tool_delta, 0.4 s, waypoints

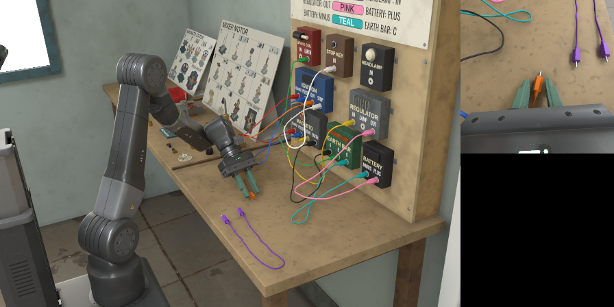R 21 724 1277, 39 71 -59, -83 0 -55, 26. Base. Camera 1541, -3 42 91, 100 6 0

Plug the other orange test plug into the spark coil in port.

R499500501500500500474 B500500500
